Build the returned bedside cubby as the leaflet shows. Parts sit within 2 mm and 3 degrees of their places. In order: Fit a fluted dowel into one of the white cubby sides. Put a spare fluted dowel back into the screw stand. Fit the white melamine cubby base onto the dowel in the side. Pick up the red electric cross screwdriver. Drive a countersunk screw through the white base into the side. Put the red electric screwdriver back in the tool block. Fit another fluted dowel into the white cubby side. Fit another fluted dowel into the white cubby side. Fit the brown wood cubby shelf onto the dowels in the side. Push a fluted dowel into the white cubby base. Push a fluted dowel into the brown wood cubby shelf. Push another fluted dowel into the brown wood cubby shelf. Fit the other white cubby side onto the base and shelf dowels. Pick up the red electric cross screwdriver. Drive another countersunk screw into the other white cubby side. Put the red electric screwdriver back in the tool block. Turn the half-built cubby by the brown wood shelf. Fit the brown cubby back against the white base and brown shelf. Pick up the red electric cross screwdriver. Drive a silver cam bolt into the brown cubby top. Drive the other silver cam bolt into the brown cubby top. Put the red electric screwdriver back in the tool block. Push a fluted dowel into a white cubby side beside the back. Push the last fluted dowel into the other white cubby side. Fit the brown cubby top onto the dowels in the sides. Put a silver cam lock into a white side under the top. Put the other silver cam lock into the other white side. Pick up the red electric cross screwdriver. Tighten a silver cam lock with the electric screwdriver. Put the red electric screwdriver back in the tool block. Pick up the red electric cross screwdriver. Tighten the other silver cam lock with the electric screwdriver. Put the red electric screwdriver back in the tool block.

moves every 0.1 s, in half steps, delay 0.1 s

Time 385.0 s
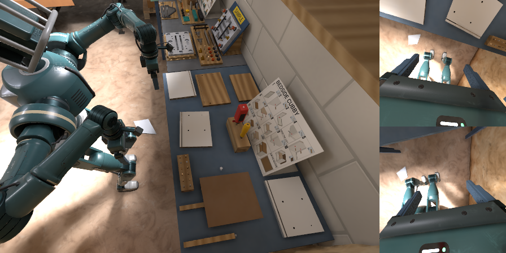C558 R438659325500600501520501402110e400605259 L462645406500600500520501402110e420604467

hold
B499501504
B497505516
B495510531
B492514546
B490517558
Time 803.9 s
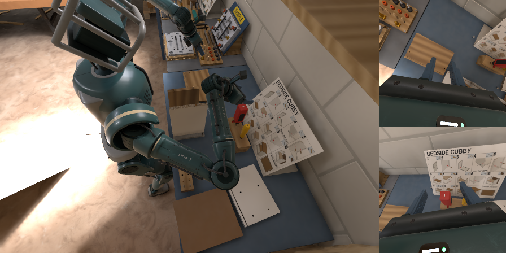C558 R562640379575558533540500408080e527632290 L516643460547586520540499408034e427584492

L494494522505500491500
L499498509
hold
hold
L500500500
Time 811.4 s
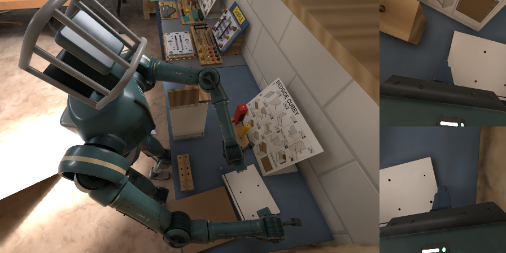C558 R585712262533594511532500405000e492663255 L563713326533594511532500405000e521625382

R498538501501502502500 L497540499
R498532501 L497534499
R499522503 L499524498e498526501
R499512503 L501512497
R498504505 L500506496
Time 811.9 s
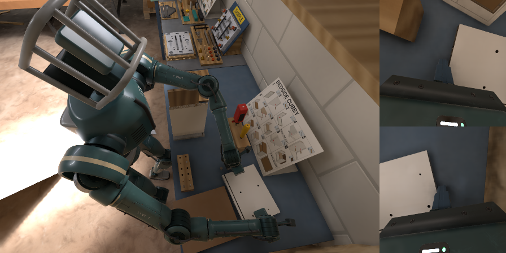C558 R585720263532594511531501405000e492665257 L562721326532594511533500406000e521631380

R497502508 L503502492
R497500508 L503500492
R499500507 L501500493
R499500507 L501500493
R499498507 L501498493
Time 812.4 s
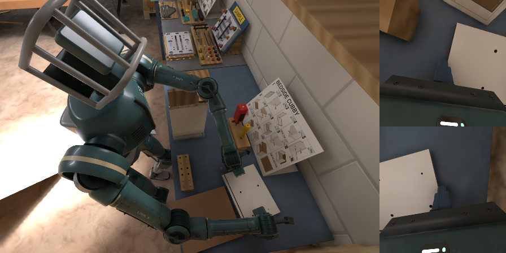C558 R584720264532594510531500405000e491666257 L563721324532594512533501406000e520632379

R499492509 L501492493
R501484508 L501484493
R501468508 L501468493
R499456509 L500454494
R499450509 L500446494
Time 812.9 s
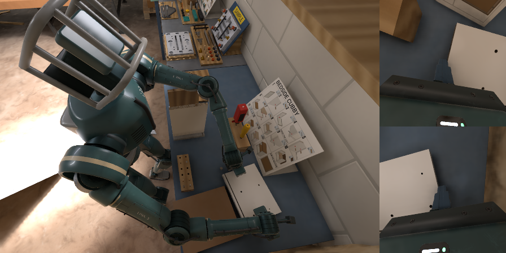C558 R584714264532594510530499405000e491665256 L563716324532594513533501406000e521629380

R499448509 L500446494
R499446509 L501444493
R499446509 L501444493
R499446509 L500446494
R499450509 L501450493
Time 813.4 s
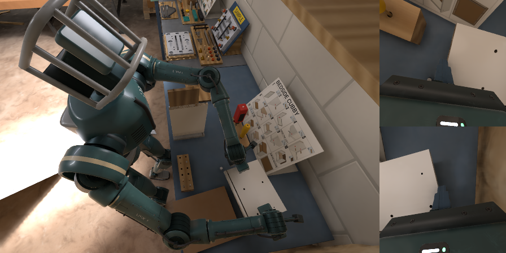C558 R584701264532594510531499405000e492661254 L563703324532594513533501406000e521620382

R501460508 L501458493
R501472508 L501470493
R499482509 L501480493
hold
hold
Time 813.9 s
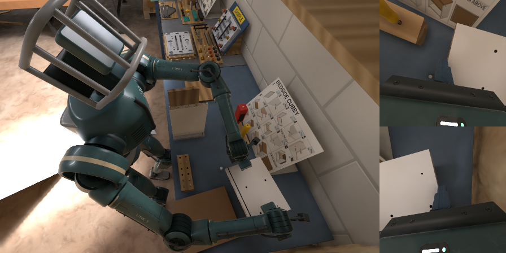C558 R584695264532594510531499405000e493659253 L563697324532594513533502406000e521617383

hold
R495496509502500499500 L500496494
R489496511502502499500 L497496497497504499500
R476494516502506499500 L495494504496510500500
R462492524502512499500 L493492514495514498500
R443492531502520499500 L487490522495520498500
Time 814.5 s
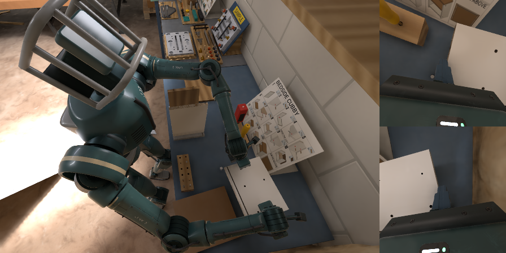C558 R579694265533594507525498403000e490663251 L562697327533594510528501404000e522615388

R428490535502524499500e455534475 L482490526495526498500
R419490539502526499500 L480490530496530500500
R416490542502528499500 L480488530496530500500
R418490543504526499500 L479490528496530500500
R428490540504524499500 L481490523495528498500
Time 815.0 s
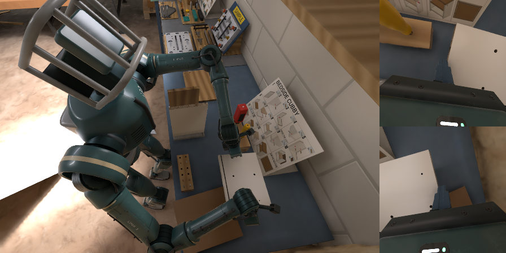C558 R559692273535594497499497400000e478672245 L557695337534594500503499400000e523610403

R442492534502518499500 L484490515496522500500
R459494527502514499500 L488492507496516500500
R476496520 L494494500497510499500
R489498515504502500500
L497494493
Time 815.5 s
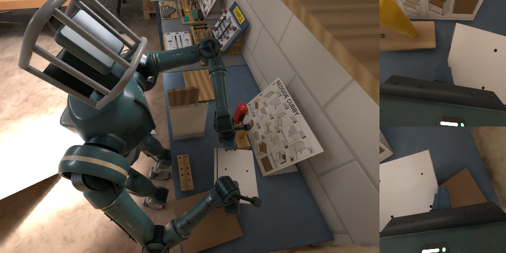C558 R549691277534594492487497401000e474675246 L555694341535594496491499400000e522609409

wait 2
R499496509
hold
R499496509502500499500 B495499501
B487497503
B478495505
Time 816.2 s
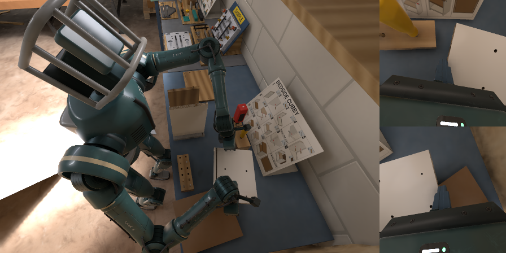C558 R545691277534594492487496401000e472675246 L551695341534594496491499400000e519609409

B470493507
B462491509
B454490511
R499496509 B448488512
B442487513
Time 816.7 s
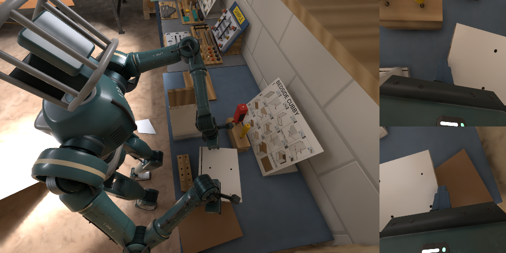C558 R527691279534594493491496401000e453675245 L530695343535594497495499400000e495609410

B438485514
B435485515
B433484515
B433484515
B433484516
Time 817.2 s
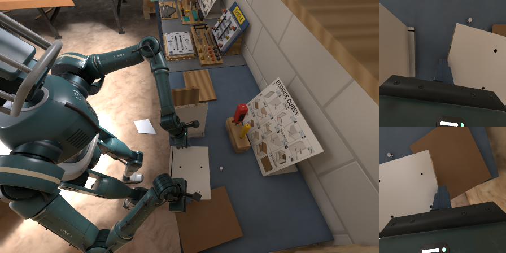C558 R494691280535594495496496400000e423675242 L494694344535594499500499400000e455609409

B434484516
B437485514
B441486513
L501496491 B447488512
B452489511
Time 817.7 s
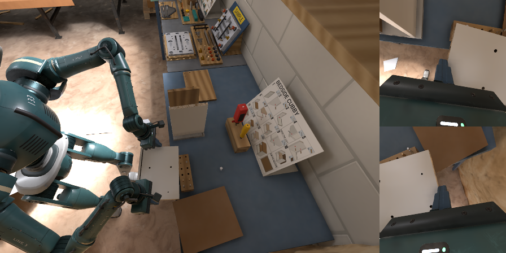C558 R463691279535594497502496400000e395675238 L460694343535594501506499400000e418609406

B459491510
B467492508
B475494506
B483496504
hold
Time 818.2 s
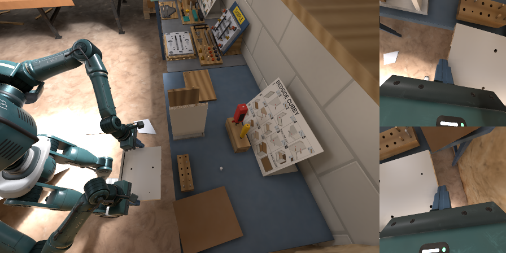C558 R448691278535594498504496400000e381675235 L443694342535594502508499400000e399609404

hold
B501502500
B500504500
B499506501
B499507501
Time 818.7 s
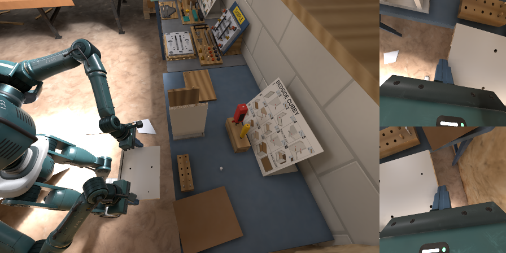C558 R448691281535594498505496400000e380675236 L443694345535594502509499400000e399609406

B499508501
B499508501
B499509501
B500510501
B500510501
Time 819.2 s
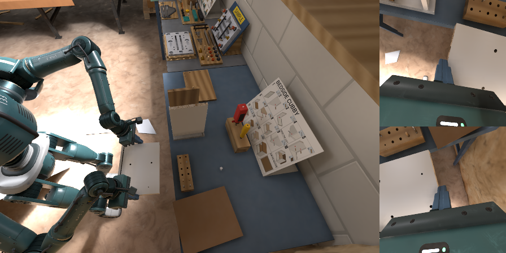C558 R448691286535594498505496400000e380675241 L442694350535594502509499400000e398609411

B500510501
B499510501
B499509501
B500508501
B500507501
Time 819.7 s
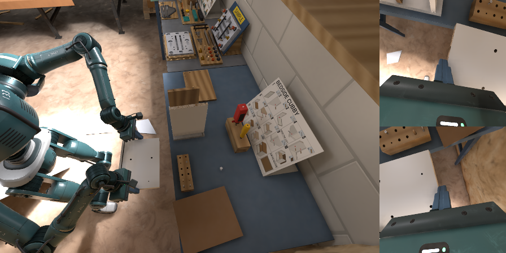C558 R447691291535594498505496400000e380675247 L441694355535594502509499400000e397609416

B500506501
B500505500
hold
hold
B500501501
